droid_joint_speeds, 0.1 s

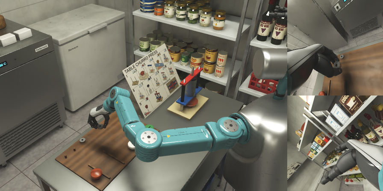R joints 93 43 -7 127 35 -106 120, 499 -316 547, 87 50 3, 50 -86 -2, 96, tips 15 -12 123, 21 106 124, 4 106 125. L joints 116 84 -98 89 58 -80 66, 499 625 136, 1 0 -100, -51 -86 -1, 23, tips 15 -28 124, 24 -64 125, 6 -66 125. Torso joints 211. Base. Camera -437 817 991, 74 -33 -59, -41 -91 0

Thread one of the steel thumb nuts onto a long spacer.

[0.00, 0.00, 0.00, 0.00, 0.00, 0.00, 0.01, 0.00, 0.000, 0.000, 0.000, 0.000, 0.000, 0.000, 0.000, 0.000, 0.000, 0.27, -0.26, -0.10, 0.44, 0.10, -0.37, 0.34, 0.92, 0.000, 0.000, 0.000, 0.000, 0.000, 0.000, 0.000, 0.000, 0.000, 0.001, 0.000, 0.000, 0.00]
